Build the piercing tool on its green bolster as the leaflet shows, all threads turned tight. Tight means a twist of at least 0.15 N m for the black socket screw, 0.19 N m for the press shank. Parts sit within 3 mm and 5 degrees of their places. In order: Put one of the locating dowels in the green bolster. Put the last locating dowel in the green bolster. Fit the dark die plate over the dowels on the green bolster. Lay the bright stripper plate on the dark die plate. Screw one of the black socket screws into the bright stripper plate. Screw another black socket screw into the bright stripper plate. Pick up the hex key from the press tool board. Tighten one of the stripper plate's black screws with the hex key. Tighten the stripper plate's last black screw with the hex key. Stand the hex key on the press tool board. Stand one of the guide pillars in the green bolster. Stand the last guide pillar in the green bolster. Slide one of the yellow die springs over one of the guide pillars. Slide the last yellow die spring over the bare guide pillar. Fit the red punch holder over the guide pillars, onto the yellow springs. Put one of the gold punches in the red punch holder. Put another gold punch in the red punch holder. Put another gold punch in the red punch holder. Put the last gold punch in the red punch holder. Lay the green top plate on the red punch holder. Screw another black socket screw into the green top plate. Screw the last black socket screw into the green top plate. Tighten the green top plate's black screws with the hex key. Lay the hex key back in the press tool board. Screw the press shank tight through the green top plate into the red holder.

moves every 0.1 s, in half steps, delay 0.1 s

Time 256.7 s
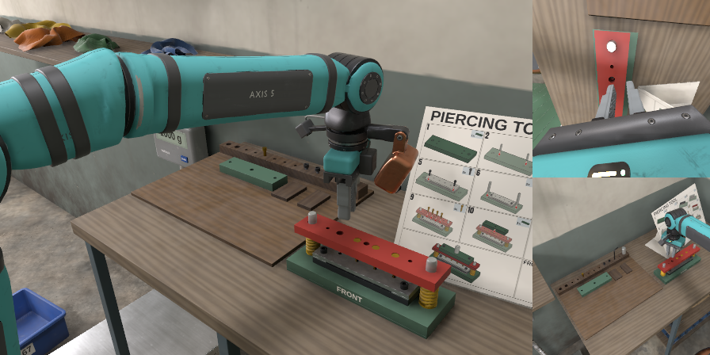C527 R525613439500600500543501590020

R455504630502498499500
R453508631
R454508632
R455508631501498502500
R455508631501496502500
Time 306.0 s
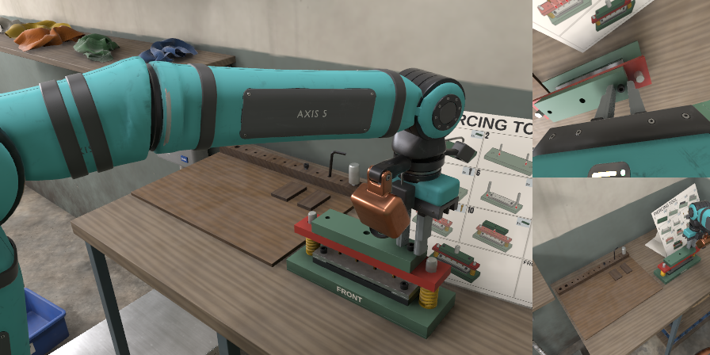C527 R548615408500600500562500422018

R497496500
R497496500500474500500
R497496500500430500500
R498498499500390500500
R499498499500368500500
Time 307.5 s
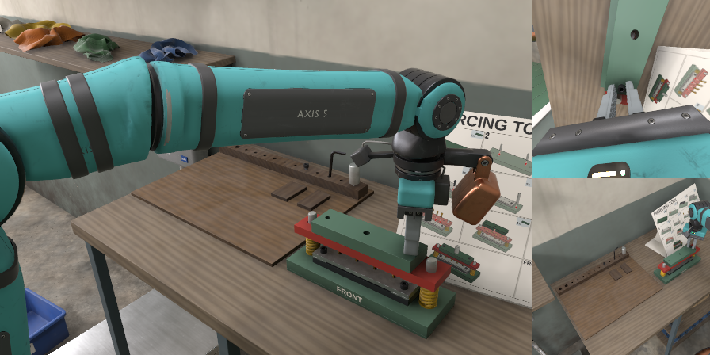C527 R548614408500600499509501600018

R498498498500356500500
R498498500500356500500
R498498499500356500500
R498496499500358500500
R499496499501358501500
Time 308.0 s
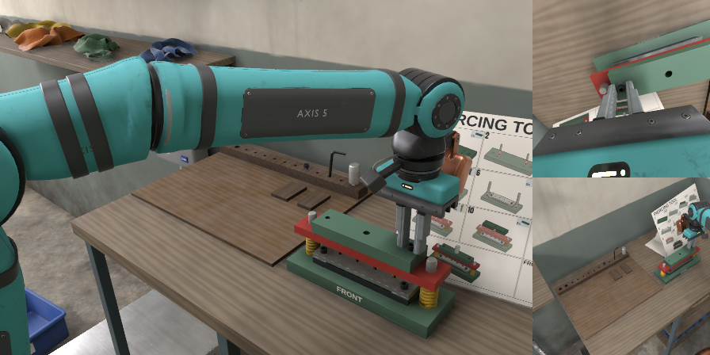C527 R548615408500600499418501557018

R497496500501358502500
R497498499500356500500
R498498498500356500500
R498498498500356500500
R498496500500358500500
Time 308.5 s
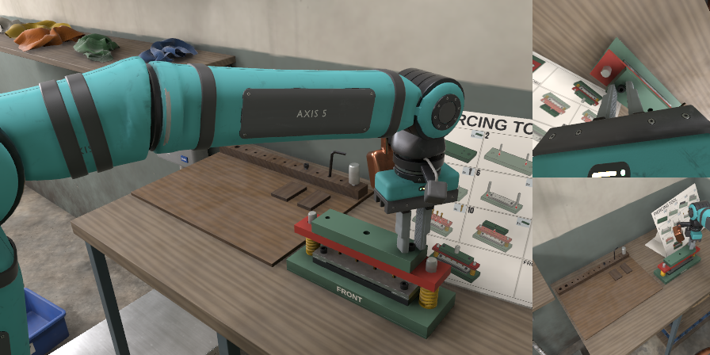C527 R548614408500600500409500458018

R498496499500358500500
R497496500500356500500
R497498500500356500500
R497498499500356500500
R497498499500382500500
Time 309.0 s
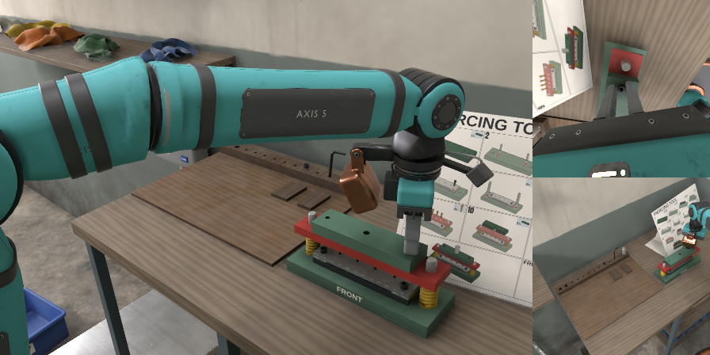C527 R548614408500600500490500400018

R498496498500426500500
hold
hold
R496498499500498500482
hold
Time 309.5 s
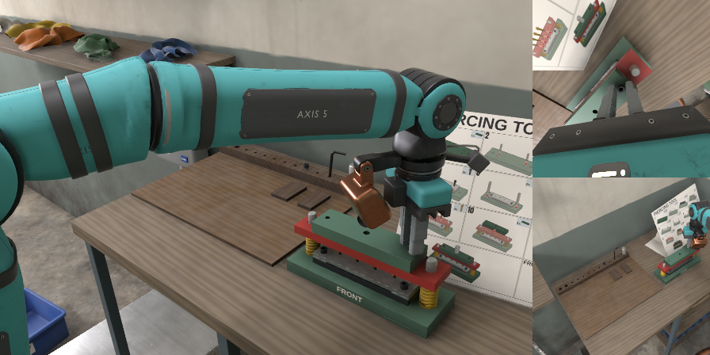C527 R548614408500600501523500403016

hold
hold
R498498500500526500500
R498498500500570500500
R498498500500610500500
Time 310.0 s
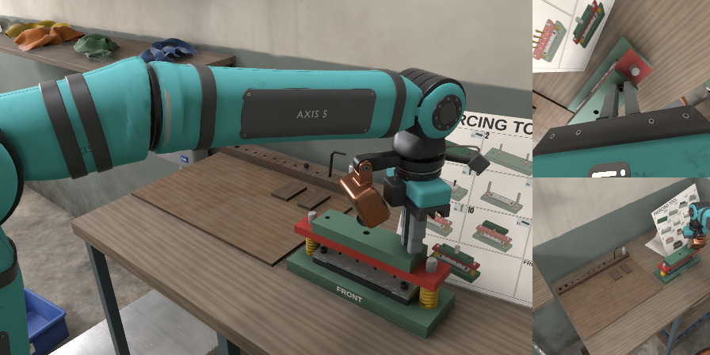C527 R548614408500600500509500400011

R498498498500632500500
R498498498500640500500
R498498499500642500500
R497498499500644500500
R496498498500644500500
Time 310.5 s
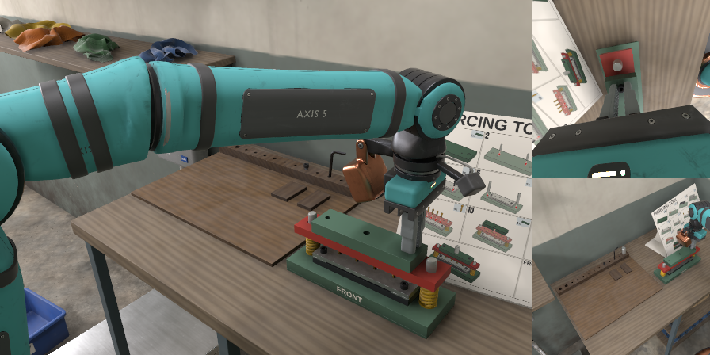C527 R548614408500600500421500438011

R497498498500644500500
R496498498500642500500
R496498499500642500500
R496498498500644500500
R498498498500644500500
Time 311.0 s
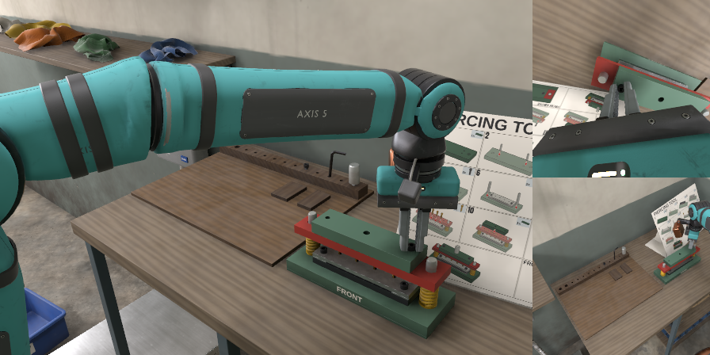C527 R548615408500600500407500537011

R497498499500644500500
R497498499500642500500
R496498499500642500500
R497498498500644500500
R496498499500644500500
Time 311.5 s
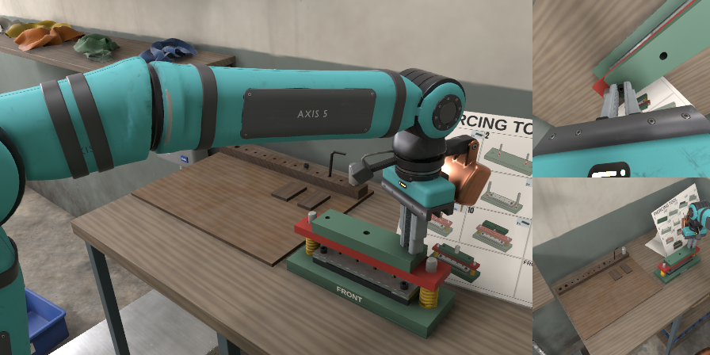C527 R548615408500600500485500599011

R496498499500644500500
R498498498500644500500
R498498499500642500500
R497498499500642500500
R497498500500642500500
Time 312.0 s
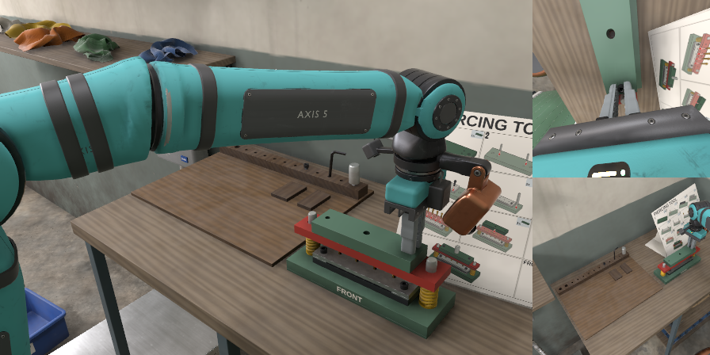C527 R548615408500600500578500563011

R497498500500644500500
R496498498500644500500
R496498499500644500500
R498498498500644500500
R498498498500644500500
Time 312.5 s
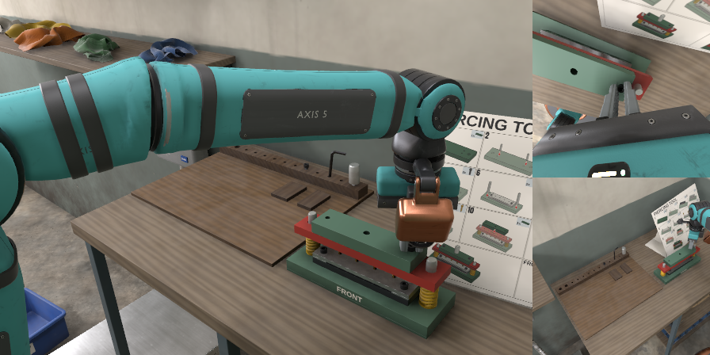C527 R548615408500600500593500464011

R497498499500618500500
R497498499500574500500
hold
hold
hold
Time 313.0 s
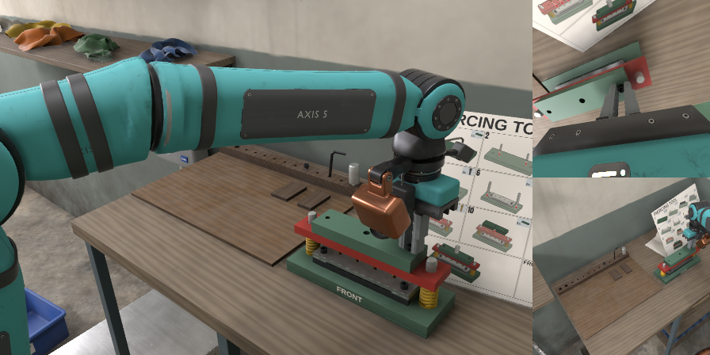C527 R548615408500600500562500422011

hold
R498498499500500500510
R498498499500500500507
hold
hold
R496496499500492500500
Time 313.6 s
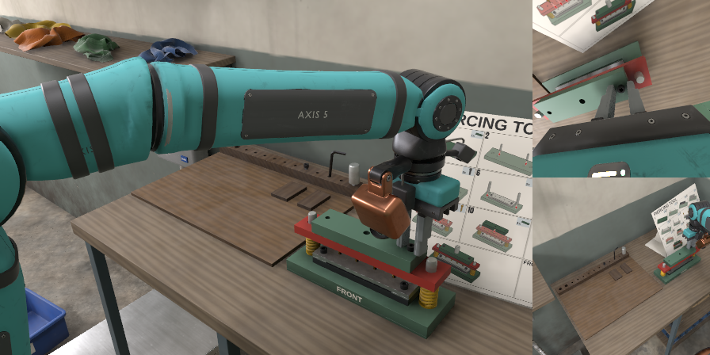C527 R548615408500600500562500422021

R496496499500458500500
R496496499500416500500
R499498499500386500500
R499498498502374499500
R497498499502370499500
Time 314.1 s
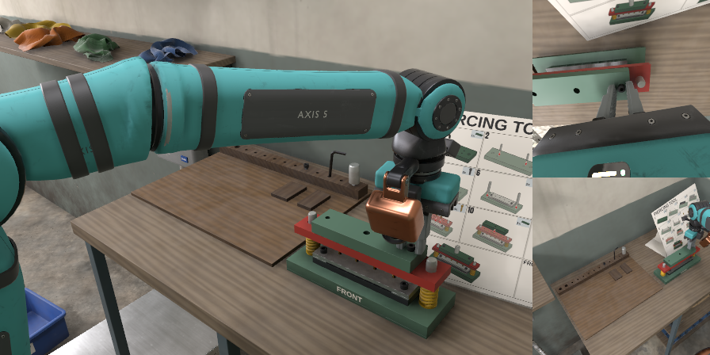C527 R548615408500600500591500458018

R497496499500368500500
R498496498500368500500
R498496500500368498500
R498498500500370498500
R496496498501370498500
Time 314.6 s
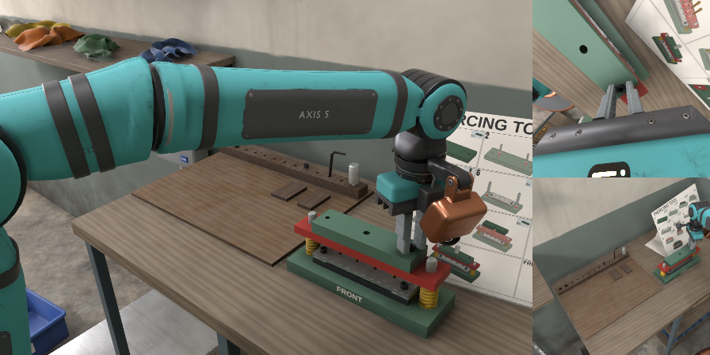C527 R548615408499600500586500550018

R497498498500368500500
R497496500500376500500
R497498499500410500500
hold
hold
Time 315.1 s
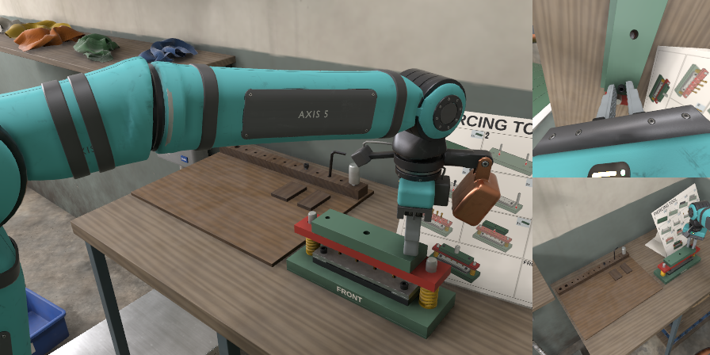C527 R548615408499600500521501598018

R498496498500496500482
hold
hold
hold
R498496498502508498500
R498496498500544498500
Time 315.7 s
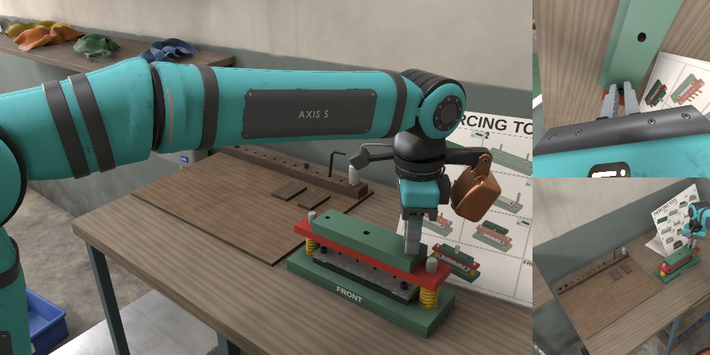C527 R548615408499600500517501599011

R498496498500584498500
R498496499500614500500
R497496499500626500500
R497496499500630500500
R499496499500630500500
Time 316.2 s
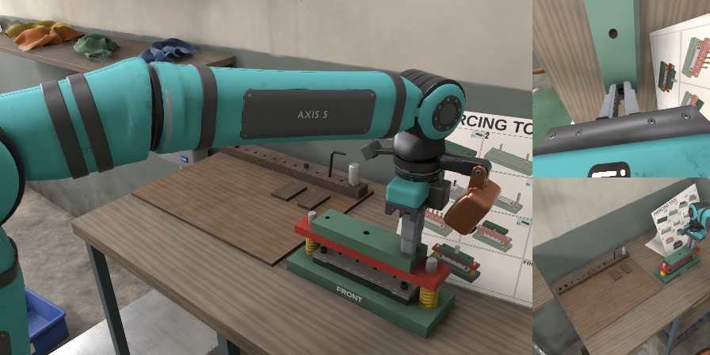C527 R548615408500600500574500567011

R498496499500630500500
R498496499500632500500
R499496498500632500500
R498496498500632500500
R498496498500632500500
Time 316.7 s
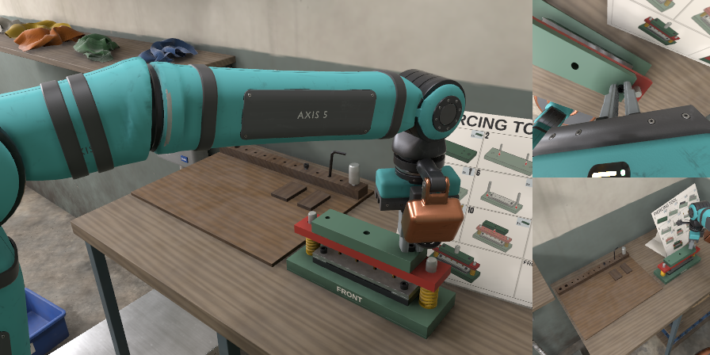C527 R548615408500600500598500478011

R497496499500624500500
R496496497500588500500
R497496500500548500500
hold
hold
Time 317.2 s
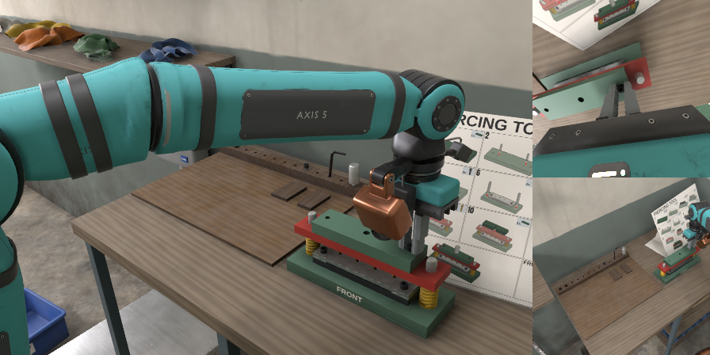C527 R548615408500600500563500423012

hold
hold
R498496499500502500510
R498496499500502500506
hold
hold
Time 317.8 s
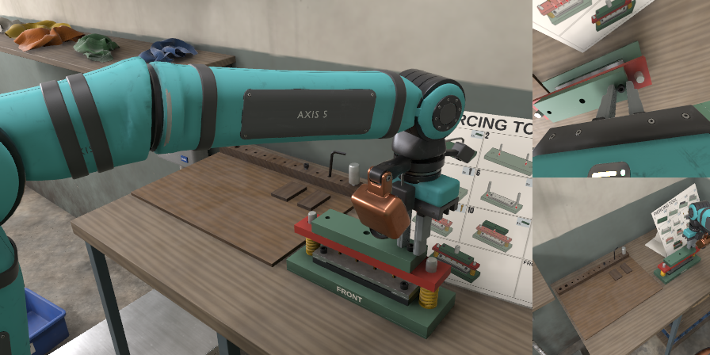C527 R548615408500600500562500422018

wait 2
R496482499
R496466502500496500500
R492454517500480500500
R487454536500460500500
R482468555500438500500
